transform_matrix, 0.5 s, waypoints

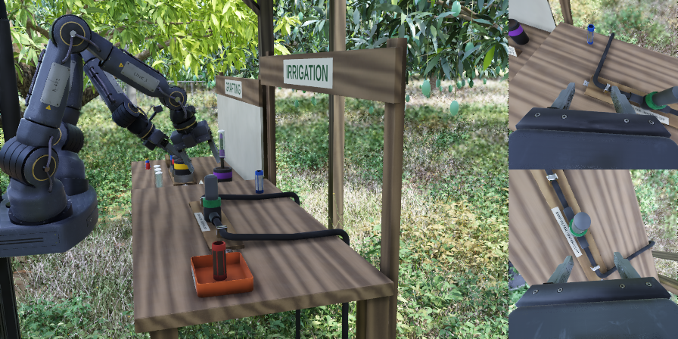R 517 -45 222, 37 18 -91, 91 -26 32, 78. L 432 236 207, 70 26 -67, 36 -93 0, 68. Base. Camera 429 -1528 515, 16 96 -21, 99 -17 -3
right matrix: 0.182 0.912 0.368 0.517 0.948 -0.262 0.179 -0.045 0.260 0.316 -0.912 0.222; gripper: 0.078
left matrix: 0.624 0.356 0.696 0.432 0.240 -0.935 0.262 0.236 0.744 0.003 -0.668 0.207; gripper: 0.068
base: 0.000 0.000 0.000

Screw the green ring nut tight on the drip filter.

right matrix: 0.050 0.855 0.516 0.507 0.944 -0.209 0.255 -0.082 0.326 0.475 -0.818 0.230
left matrix: 0.624 0.356 0.696 0.432 0.240 -0.935 0.263 0.236 0.744 0.003 -0.668 0.208
